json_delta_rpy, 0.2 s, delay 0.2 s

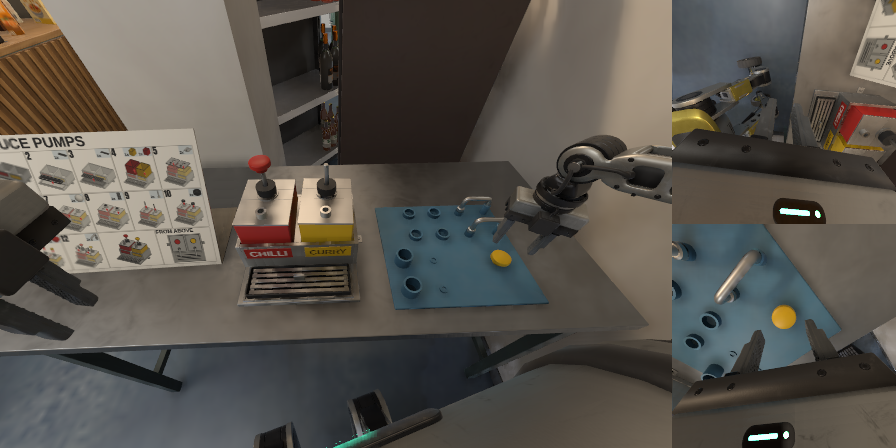R 307 -485 843, 0 0 -100, -70 -71 0, 58. L 280 200 1031, 0 0 -100, 92 -38 0, 22. Base. Head -17 49. Camera 115 -23 1267, 63 -19 -75, -29 -96 0

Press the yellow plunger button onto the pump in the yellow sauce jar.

{"right": {"position": {"x": 0.0, "y": 0.0, "z": -12.5}}}
